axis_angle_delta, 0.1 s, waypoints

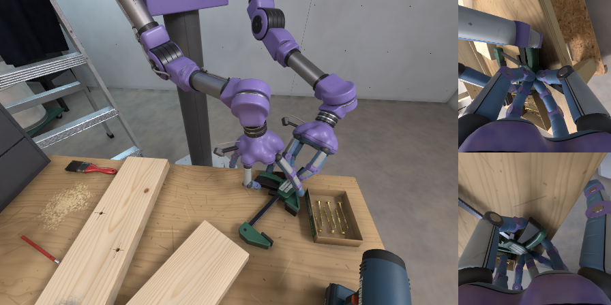R 678 -123 764, 18 12 -98, -29 96 6, 50, tips 0 -34 176, 123 0 174, 0 36 177, -119 0 175. L 738 -52 776, 15 -70 -70, -82 31 -48, 8, tips 0 17 176, 14 3 174, 5 -10 178, -9 1 173. Camera 949 -453 1281, -58 42 -70, 60 80 -1

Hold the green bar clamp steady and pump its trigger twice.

right position: 0.0 0.0 0.2; rotation: 0.97 -0.01 0.24 0.1; gripper: 3.5; thumb: 0.0 1.5 -0.8; index: -0.3 0.0 0.2; middle: 0.1 -2.5 -1.4; ring: 0.3 0.0 0.1
left position: -0.2 0.1 -0.7; rotation: 0.33 0.63 -0.70 0.5; gripper: 0.0; thumb: 0.0 -0.4 -0.2; index: -0.3 -0.2 -0.2; middle: -0.5 1.5 -0.9; ring: 0.2 -0.1 -0.1
